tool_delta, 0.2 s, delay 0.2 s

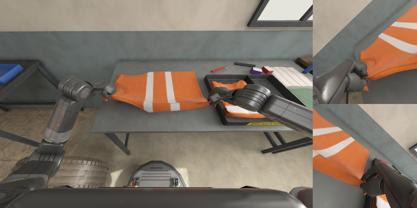R 295 444 344, 0 99 10, 1 -10 99, 1, tips 16 41 124, 22 57 126, 2 57 126, -13 49 122, -27 51 110. L -267 443 387, 0 99 10, 0 10 -99, 0, tips 16 -40 125, 22 -56 127, 3 -55 126, -13 -47 121, -28 -49 110. Base. Head 0 50. Camera 560, 0 80 60, 100 0 0

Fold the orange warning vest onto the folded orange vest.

R500518472493500500499t506545471i497472486m502485493r500500500l500500500 L500482472507500500499t507454470i497533484m502514492r500499500l500500500 B500500500
